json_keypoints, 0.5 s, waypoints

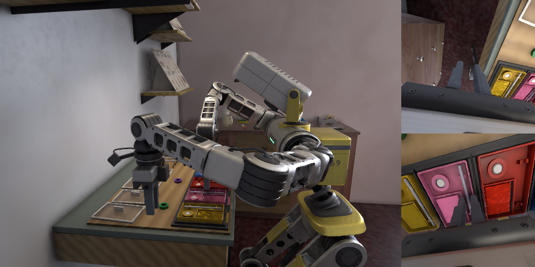R 348 15 60, 0 0 -100, -7 -100 0, 11. L 469 323 142, 0 0 -100, -7 -100 0, 22. Base. Camera 296 911 479, 8 -97 -24, -100 -8 -2
{"right": {"points": [348.4, 14.5, 179.6, 349.2, 30.2, 59.6, 346.9, -1.0, 59.6]}, "left": {"points": [469.2, 323.6, 261.7, 467.9, 302.5, 141.7, 470.9, 344.3, 141.7]}, "base": [0.0, 0.0, 0.000]}

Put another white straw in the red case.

{"right": {"points": [443.1, -146.8, 208.7, 444.0, -128.3, 88.6, 441.3, -165.4, 88.7]}, "left": {"points": [469.1, 323.5, 261.8, 467.8, 302.4, 141.8, 470.8, 344.1, 141.8]}, "base": [0.0, -0.1, 0.000]}
